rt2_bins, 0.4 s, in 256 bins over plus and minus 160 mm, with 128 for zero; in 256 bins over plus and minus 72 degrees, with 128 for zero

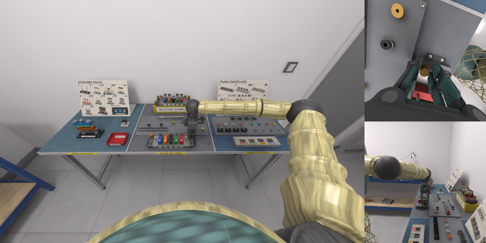R 675 -171 51, 0 -1 -100, -99 14 0, 25. Head -10 42. Camera 133 -15 677, 73 -12 -67, -17 -99 0

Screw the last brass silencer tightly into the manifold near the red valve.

0 128 128 128 128 128 187 198 128 128
